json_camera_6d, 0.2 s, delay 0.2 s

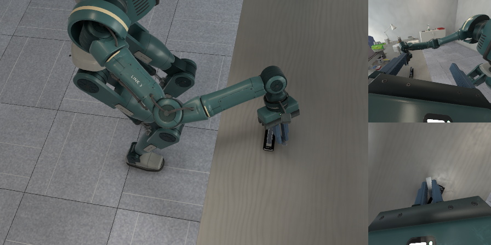R 293 45 1328, 24 78 58, -91 39 -16, 12. L 195 -469 1355, -40 84 -37, -82 -15 55, 110. Camera 1270, -10 -51 -85
{"right": {"position": [0.293, 0.045, 1.328], "rotation": [0.349, 0.491, -0.798, -0.907, 0.392, -0.155], "gripper": 0.012}, "left": {"position": [0.195, -0.469, 1.355], "rotation": [-0.405, -0.524, -0.750, -0.824, -0.146, 0.547], "gripper": 0.110}}

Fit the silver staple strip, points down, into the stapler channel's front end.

{"right": {"position": [0.279, 0.010, 1.357], "rotation": [-0.070, 0.617, -0.784, -0.997, -0.014, 0.078], "gripper": 0.009}, "left": {"position": [0.195, -0.469, 1.355], "rotation": [-0.405, -0.524, -0.750, -0.824, -0.146, 0.547], "gripper": 0.110}}
